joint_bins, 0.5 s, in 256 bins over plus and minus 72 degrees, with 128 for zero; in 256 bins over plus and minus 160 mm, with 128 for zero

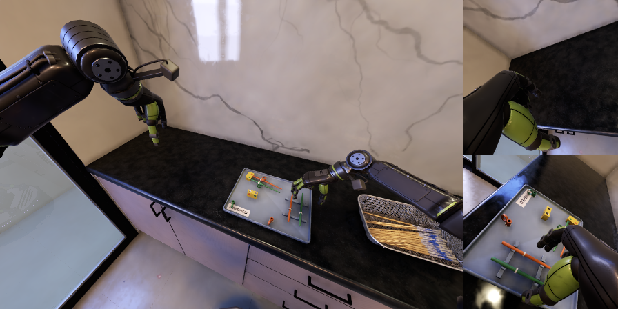R joints 50 69 -55 87 111 -68 -51, 449 -342 93, -14 8 -99, 49 87 0, 76, tips 15 0 124, 24 90 126, 6 93 125, -10 40 66, -21 39 60. L joints 104 39 -71 101 73 -97 57, 516 155 383, 0 0 -100, -100 0 0, 50, tips 15 0 125, 15 -87 125, 6 -44 74, -10 -40 66, -21 -39 60. Torso joints 450. Base. Camera 109 -10 605, 78 -8 -62, -10 -100 0

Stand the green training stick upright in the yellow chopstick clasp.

127 127 128 126 128 129 127 90 128 141 128 128 112 128 128 113 128 128 128 128 128 128 128 128 128 128 128 128 128 128 54 128 116 128 128 143 128 128 128 128 128 128 128 128 128 128 128 128 128 128
